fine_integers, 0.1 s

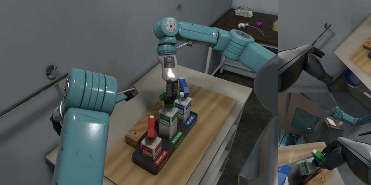R 480 -60 253, -1 0 -100, -62 78 0, 23, tips 15 28 125, 21 66 125, 4 66 125. L 477 317 358, 0 0 -100, -100 0 0, 96, tips 15 12 123, 21 -106 124, 4 -106 125. Base. Camera 135 484 764, 53 -58 -62, -76 -65 -4
48049,-6040,25329,10325,-29599,16,2318,1505,2797,12473,2131,6597,12540,425,6634,12513,47650,31659,35824,22214,-22211,0,9600,1522,1198,12310,2118,-10566,12424,411,-10620,12530,0,0,0

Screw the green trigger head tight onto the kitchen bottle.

48080,-6045,25056,9925,-29740,13,1913,1505,2739,12422,2131,6104,12541,425,6141,12514,47628,31699,35826,22213,-22207,5,9600,1522,1198,12310,2118,-10566,12424,411,-10620,12530,-2,3,1
